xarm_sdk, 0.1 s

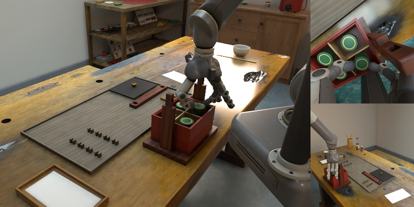R 345 162 125, 0 -3 -100, 6 -100 3, 35, tips 0 -31 158, 30 94 176, 0 27 161, -30 106 172. Base. Camera -400 562 567, 84 -27 -47, -29 -96 4
arm.set_servo_cartesian([345.5, 162.4, 124.5, 178.0, 0.2, 3.5])
arm.set_gripper_position(194)
arm.move_thumb(0.0, -31.0, 158.5)
arm.move_index(30.3, 94.5, 176.0)
arm.move_middle(0.0, 27.0, 160.6)
arm.move_ring(-30.3, 105.9, 171.7)
base.move(0.0, 0.0, 0.0)

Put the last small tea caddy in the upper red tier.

arm.set_servo_cartesian([345.5, 162.5, 116.4, 178.1, 0.0, 3.5])
arm.set_gripper_position(112)
arm.move_thumb(0.0, -22.9, 155.2)
arm.move_index(30.3, 94.3, 176.1)
arm.move_middle(0.0, 14.3, 155.4)
arm.move_ring(-30.3, 107.7, 170.8)
